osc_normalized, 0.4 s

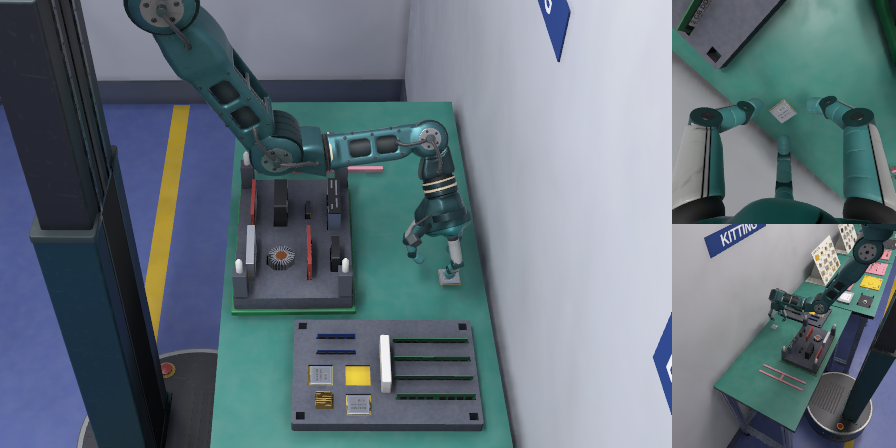R 531 -22 82, 5 -2 -100, -37 93 -4, 56, tips 0 -37 152, 32 19 153, -31 18 153. Base. Camera 317 -1189 1351, 1 70 -71, 100 0 1

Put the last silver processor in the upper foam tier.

[0.062, 0.120, -0.249, 0.015, 0.077, 0.243, 0.23, 0.000, 0.000, 0.000, 0.000, 0.000, 0.000, 0.000, 0.000, 0.000, 0.000, 0.000, 0.000]
